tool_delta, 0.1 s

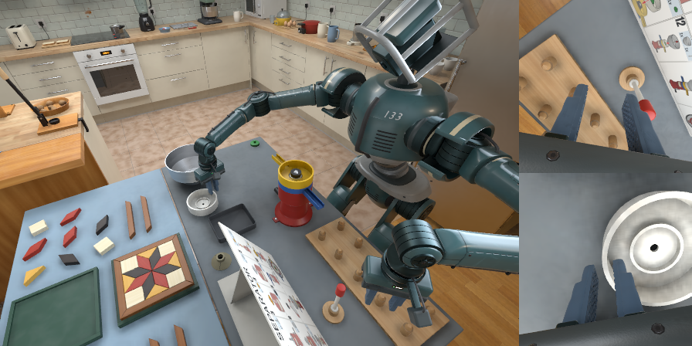R -216 726 778, 0 100 0, -73 0 -69, 18. L 239 576 253, -1 100 0, -96 -1 29, 38. Base. Camera 779, -2 64 77, 100 4 0

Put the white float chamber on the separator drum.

R499501515500500500500 L500500500 B500500500
